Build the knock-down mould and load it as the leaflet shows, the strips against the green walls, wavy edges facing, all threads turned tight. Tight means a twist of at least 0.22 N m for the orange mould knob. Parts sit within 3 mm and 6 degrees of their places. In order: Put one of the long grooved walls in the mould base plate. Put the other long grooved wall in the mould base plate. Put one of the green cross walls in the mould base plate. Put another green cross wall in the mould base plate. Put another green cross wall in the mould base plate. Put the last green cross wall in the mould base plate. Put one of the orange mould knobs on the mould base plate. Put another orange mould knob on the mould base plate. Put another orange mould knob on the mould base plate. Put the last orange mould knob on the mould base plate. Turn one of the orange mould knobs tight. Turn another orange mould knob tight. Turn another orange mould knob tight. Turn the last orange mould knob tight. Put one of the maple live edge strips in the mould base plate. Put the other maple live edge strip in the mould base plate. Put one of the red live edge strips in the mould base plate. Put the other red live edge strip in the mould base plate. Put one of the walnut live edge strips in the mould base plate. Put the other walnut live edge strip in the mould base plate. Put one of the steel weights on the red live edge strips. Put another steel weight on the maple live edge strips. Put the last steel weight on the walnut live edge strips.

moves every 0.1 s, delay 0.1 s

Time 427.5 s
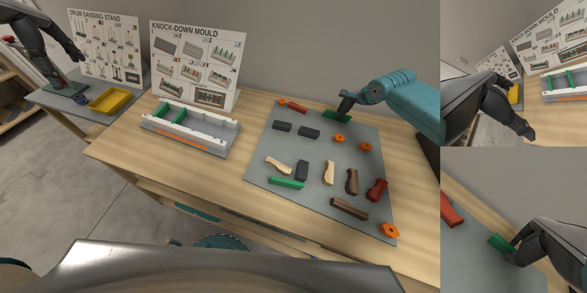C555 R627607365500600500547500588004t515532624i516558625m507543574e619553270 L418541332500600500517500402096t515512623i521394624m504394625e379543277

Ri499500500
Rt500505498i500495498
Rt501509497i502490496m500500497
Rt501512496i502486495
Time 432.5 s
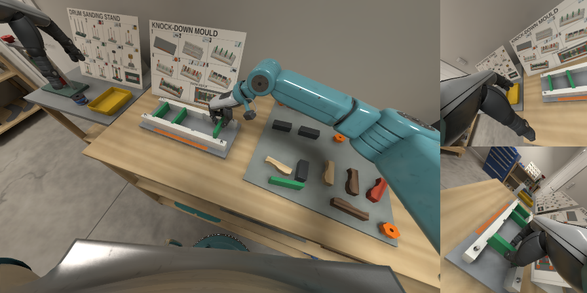C555 R502596342497600501409497542001t515534624i516556625m507545563e585556294 L418541332500600500517500402096t515512623i521394624m504394625e379543277

hold
hold
hold
R500505500
R500510500
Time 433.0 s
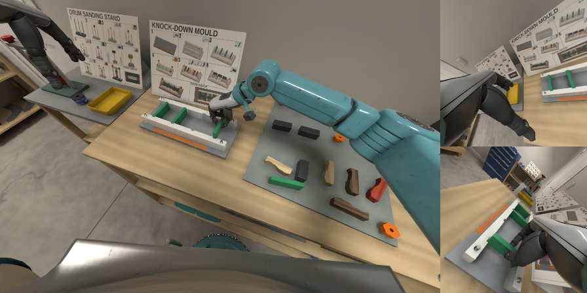C555 R502597342497600501409497542001t515534624i516556625m507545563e585557293 L418541332500600500517500402096t515512623i521394624m504394625e379543277

R500513500
R500514500
R499512500
R499508500
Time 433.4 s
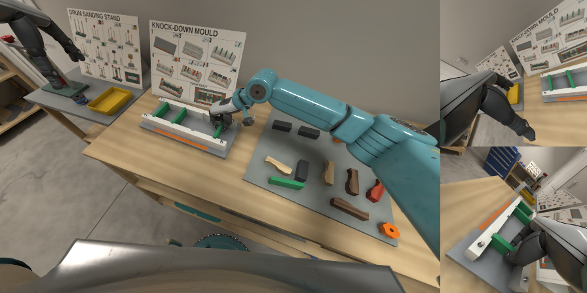C555 R502602342497600501409497542001t515534624i516556625m507545563e585559293 L418541332500600500517500402096t515512623i521394624m504394625e379543277

R500504500
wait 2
Rt501508498i502490497
Rt500503499i500497499
Rt500499500i500501500
Rt500499500i500501500
R500499500t500498500i500502500
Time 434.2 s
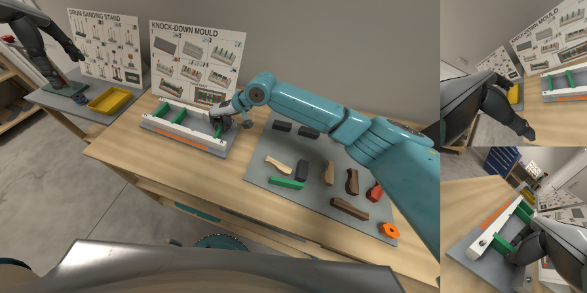C555 R501604342497600501409497542003t515533624i516557626m507545563e585560292 L418541332500600500517500402096t515512623i521394624m504394625e379543277

R500498500t500498500i499502500
R500494500t500494500i499507500m500500502
R500489500i499508500e501491502
R500485500t500497500m499499507
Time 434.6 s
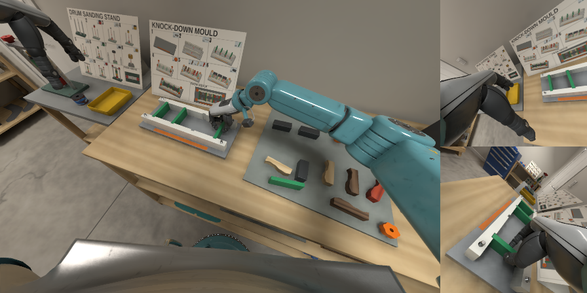C555 R501602342497600501409497542009t515529624i515562626m507545564e585560293 L418541332500600500517500402096t515512623i521394624m504394625e379543277

R501484499m499499504
R507486494500496500500m500498505
R514487487500490500500m500499504
R522491478500482500500
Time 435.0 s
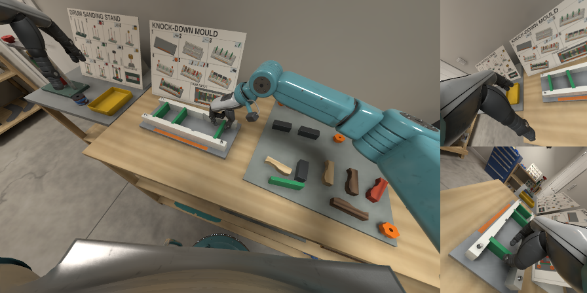C555 R503596340497600501408497538013t515527624i515567626m506543570e586556293 L418541332500600500517500402096t515512623i521394624m504394625e379543277

R528495472499476499500m500500502
R532499469499471499500m500501502
R532500467499467499500
R531501468500465499500
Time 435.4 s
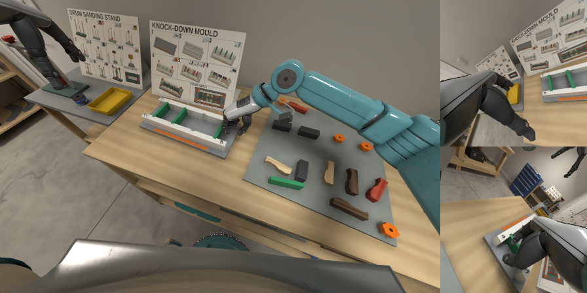C555 R515594328498600500400498503013t515527624i515567626m506543573e596556289 L418541332500600500517500402096t515512623i521394624m504394625e379543277

R530500469500464499500m500501501
R530500470499464499500
R530501470499465499500e508497496
R530501470499465499500e508496496
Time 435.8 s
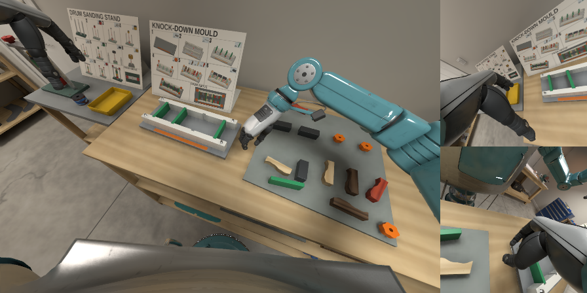C555 R528594315498600500412499453013t515527624i515567626m507544574e601557285 L418541332500600500517500402096t515512623i521394624m504394625e379543277

R531501469500465499500e508497495
R532500468500465499500e510498494
R532501467500466499500e511498492
R531501469500471499500
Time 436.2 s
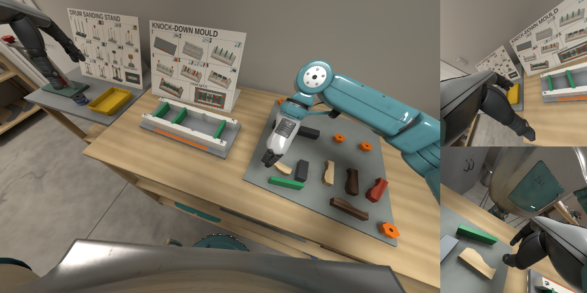C555 R541594302499600500446500416013t515527624i515567626m507544574e606555282 L418541332500600500517500402096t515512623i521394624m504394625e379543277

R527502472499477499500e514494490
R520505479499484499500e512492492
R513507488499491499500e508495494
R506506494
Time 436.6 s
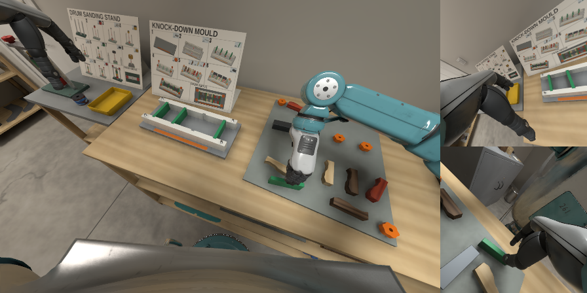C555 R551595292500600500473500404013t515527624i515567626m507544574e612554278 L418541332500600500517500402096t515512623i521394624m504394625e379543277

R502504498
R500502500500500500500
hold
R500500500
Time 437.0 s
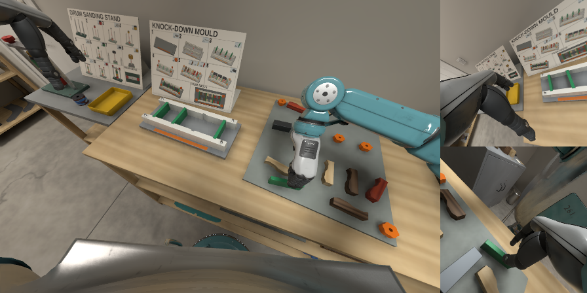C555 R552597291500600500474500403013t515527624i515567626m507544574e613554277 L418542332500600500517500402096t515512623i521394624m504394625e379543277

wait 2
R500511501500499500500
R500522502
R500525501
R500520501
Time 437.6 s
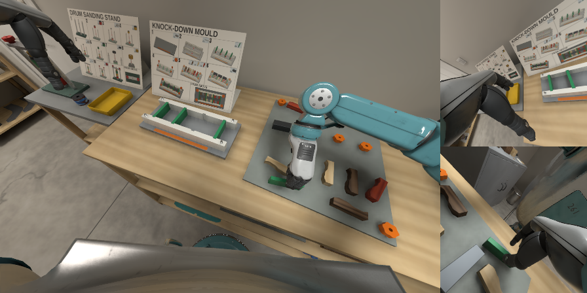C555 R552601291500600500475500403013t515527624i515567626m507544574e612556277 L418542332500600500517500402096t515512623i521394624m504394625e379543277

R500511500
R500503500501500500500
hold
R500500500
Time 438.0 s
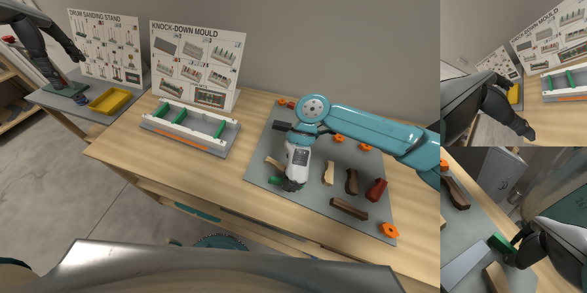C555 R552607291500600500475500403013t515527624i515567626m507544574e612558276 L418542332500600500517500402096t515512623i521394624m504394625e379543277

Rt500502501i500496500
Rt500504501i501493500
Rt500505500
Rt500506500i501493500
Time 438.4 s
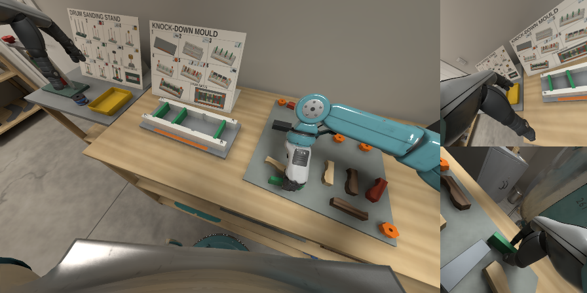C555 R552607291500600500475500403008t515529625i515562626m507544574e612558276 L418542332500600500517500402096t515512623i521394624m504394625e379543277

Rt500506500i501494500
Rt500505500i501493500
Rt500502499i500497499
Rt501506498i501492497m500500499
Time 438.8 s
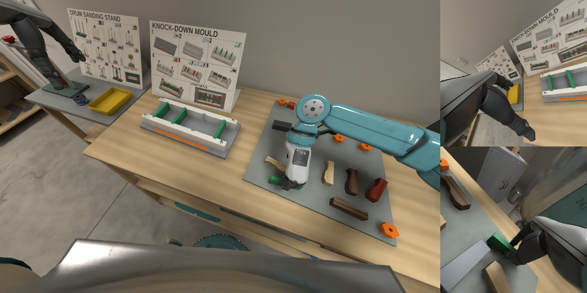C555 R552607291500600500475500403002t515534625i516558627m507544574e612558276 L418542332500600500517500402096t515512623i521394624m504394625e379543277

Rt501512496i502488495m500500497
Rt501515495i502486495
R500499500i502487495m500500497
R500494500i502486495m500500497
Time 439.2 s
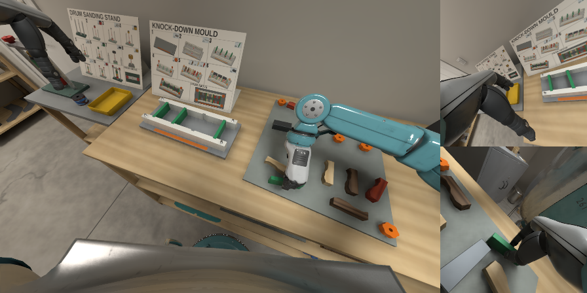C555 R552607291500600500475500403000t515535624i516556626m507544571e612558276 L418542332500600500517500402096t515512623i521394624m504394625e379543277

R500487500m500500497
R500484500m500500497
R500483500
R499480501500502500500m500500497
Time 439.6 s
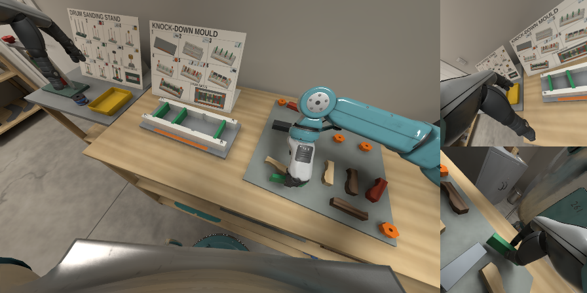C555 R552601291500600500475500403000t515535624i516556626m507544568e612556277 L418542332500600500517500402096t515512623i521394624m504394625e379543277

R496477504500505500500
R487477511500510500500t502514496m500500497e494488510
R476480519499516500500e487489515
R465487528499522500500
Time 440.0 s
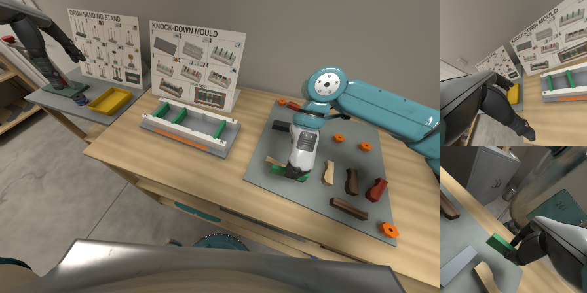C555 R548592294500600500465500406001t515535624i516556626m507544564e611552279 L417541332500600500517500402096t515512623i521394624m504394625e379543277

R459494535500527500500m500501498
R455499538501531500500
R454500539501534500500
R454500538501535501500
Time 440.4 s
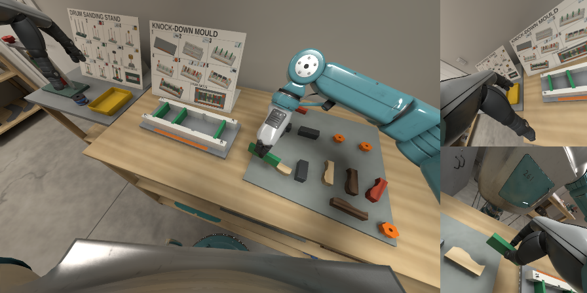C555 R531590309501600499431500428001t515535625i516556626m507545562e602551287 L418542332500600500517500402096t515512623i521394624m504394625e379543277

R456500537501535501500e480497512
R456500536501535501500e479495512
R456500537501535501500e476495512
R454500538501535501500
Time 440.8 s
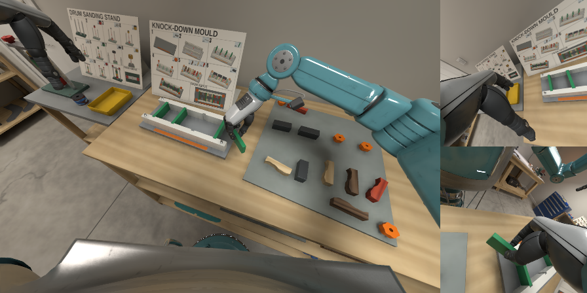C555 R512589325501600499404500471001t515535625i516556626m507545562e592550292 L418541332500600500517500402096t515512623i521394624m504394625e379543277

R454500539501535500500
R455501538501532500500
R458501535502527501500
R464501530502522500500
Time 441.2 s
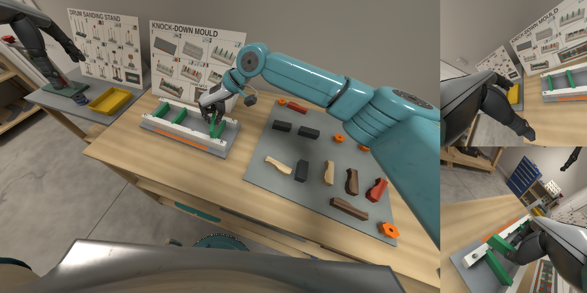C555 R493590341501600498402501518001t515535625i516556626m507545562e577548298 L418541332500600500517500402096t515512623i521394624m504394625e379543277

R470501525502517500500
R478505518501511500500
R486507512501506500500
R494508506501503500500
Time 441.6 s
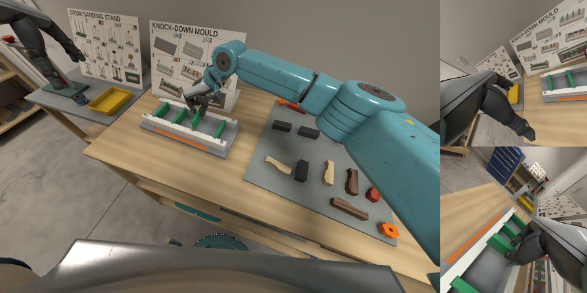C555 R482591350501600499408501539001t515535625i516556626m507545562e563546300 L418541332500600500517500402096t515512623i521394624m504394625e379543277

R498507502
R500504501
hold
hold
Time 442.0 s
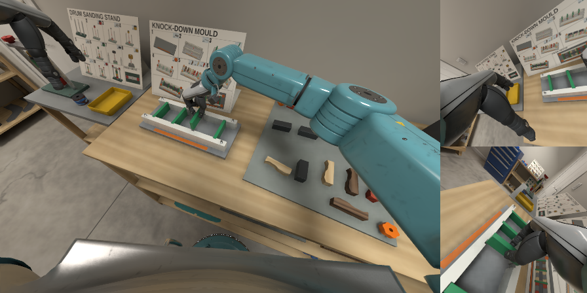C555 R481593351500600500409501540001t515535625i516556626m507545562e560547300 L418541332500600500517500402096t515512623i521394624m504394625e379543277

hold
hold
R501503500500502501500e504498500
R501505501500504502500
R501504501
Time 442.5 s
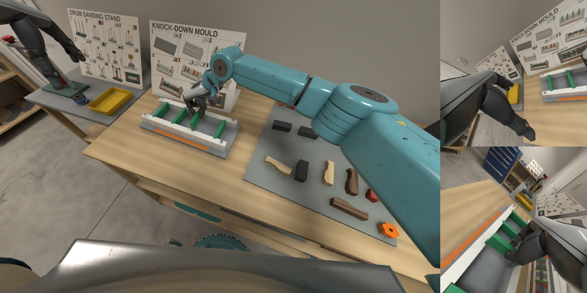C555 R481594351500600500409500542001t515535625i516556626m507545562e561547300 L418541332500600500517500402096t515512623i521394624m504394625e379543277

hold
R500502500500501500500
R500503500
R500505500
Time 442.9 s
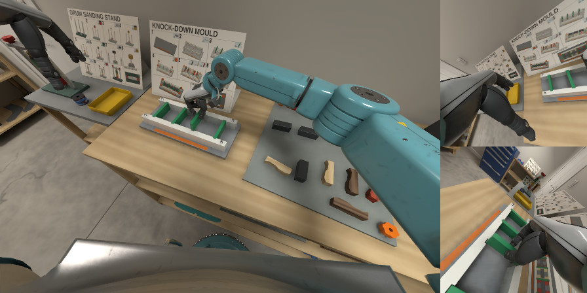C555 R481595351499600500410499544001t515535625i516556626m507545562e562547300 L418542332500600500517500402096t515512623i521394624m504394625e379543277

R500506500
hold
R500502500
hold
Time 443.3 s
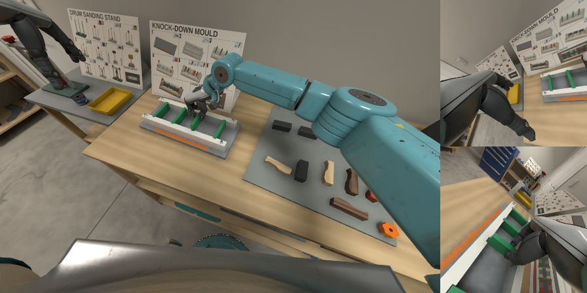C555 R481597351499600500410499544001t515535625i516556626m507545562e562548299 L418542332500600500517500402096t515512623i521394624m504394625e379543277

hold
hold
R499504500
R499509500500499500500
R499513500
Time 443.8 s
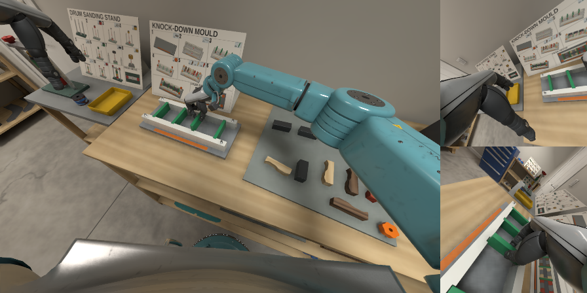C555 R481598351499600500410499544001t515535625i516556626m507545562e561549299 L418541332500600500517500402096t515512623i521394624m504394625e379543277

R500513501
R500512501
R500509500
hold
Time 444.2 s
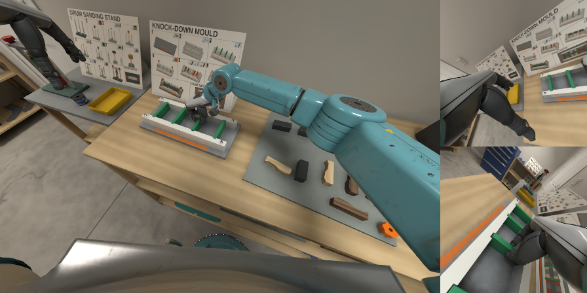C555 R481603352499600500410499544001t515535625i516556626m507545562e560552299 L418542332500600500517500402096t515512623i521394624m504394625e379543277

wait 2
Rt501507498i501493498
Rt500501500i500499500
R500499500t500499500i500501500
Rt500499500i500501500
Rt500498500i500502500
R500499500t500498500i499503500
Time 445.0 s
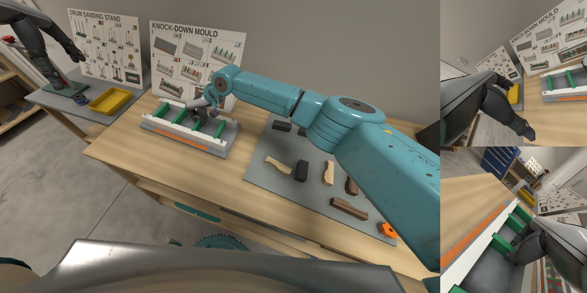C555 R481604352499600500410499544004t514532625i516558626m507545562e560552299 L418542332500600500517500402096t515512623i521394624m504394625e379543277

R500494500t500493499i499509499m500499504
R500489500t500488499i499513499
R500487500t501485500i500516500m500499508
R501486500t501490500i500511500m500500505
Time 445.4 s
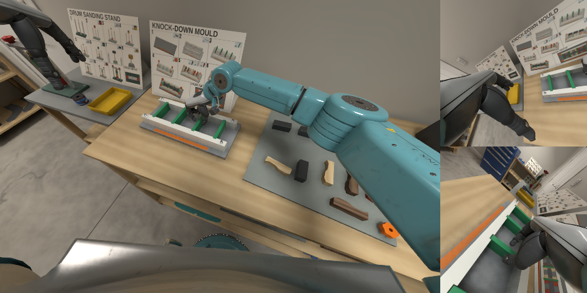C555 R481601351499600500410499544018t514523624i515569625m507544566e561551299 L418542332500600500517500402096t515512623i521394624m504394625e379543277

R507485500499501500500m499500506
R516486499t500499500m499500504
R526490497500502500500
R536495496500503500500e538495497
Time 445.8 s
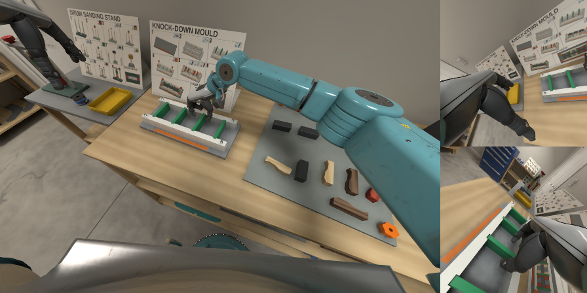C555 R486595351499600499411499545029t515516624i515577625m506544573e564549299 L418542332500600500517500402096t515512623i521394624m504394625e379543277

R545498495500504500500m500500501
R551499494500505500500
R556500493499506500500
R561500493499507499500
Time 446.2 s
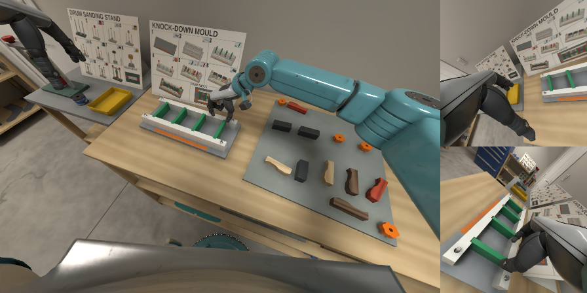C555 R505594349499600500414499551029t515516625i515577625m506544574e583548296 L418541332500600500517500402096t515512623i521394624m504394625e379543277

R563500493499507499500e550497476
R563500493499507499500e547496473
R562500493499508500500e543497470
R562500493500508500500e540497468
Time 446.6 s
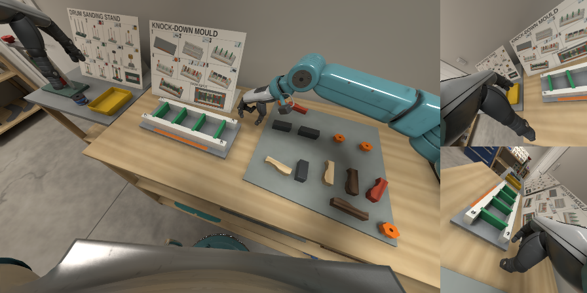C555 R532594345499600500420499560029t515516625i515577625m506544574e604547286 L418541332500600500517500402096t515512623i521394624m504394625e379543277

R563500492500508499500e536496467
R563501493499509499500e532496466
R563500493499509499500
R563500493499508500500
